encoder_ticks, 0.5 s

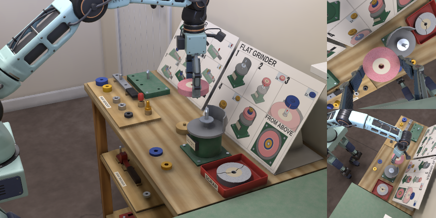R joints -2 48 13 57 -10 76 -150, 662 89 198, 0 1 -100, -29 -96 -1, 98. Torso joints 357. Base. Camera 47 -1066 798, 36 81 -46, 91 -41 -2
2030,2594,2197,2694,1940,2911,339,98,357,0,0,2048

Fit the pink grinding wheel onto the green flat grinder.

2137,2585,2225,2732,1917,2889,118,88,358,0,0,2048
